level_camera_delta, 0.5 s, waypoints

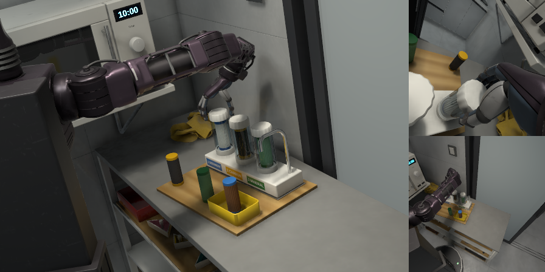R -82 665 1615, 0 100 0, -100 0 -1, 64, tips 13 1 104, 17 77 105, 4 77 105, -11 78 102, -23 77 91. Base. Camera 845, -8 41 91, 98 18 0

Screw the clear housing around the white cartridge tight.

R500500500500500500485t500508500i500490500m500492500r500492500l500493501 B500500500
